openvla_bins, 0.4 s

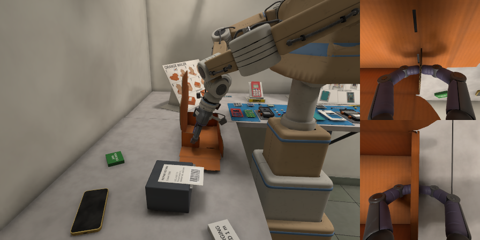R 103 16 1007, -42 82 39, 15 -37 92, 4, tips 0 -17 131, 0 3 130. L 48 82 786, -32 84 43, -14 41 -90, 0, tips 0 9 129, 0 -6 130. Base. Camera 412, -1 -93 -38

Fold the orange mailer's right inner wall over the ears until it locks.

128 128 128 128 128 128 0 128 128 128 128 128 128 134 133 132 128 128 128 0 128 128 128 128 128 128 128 128 128
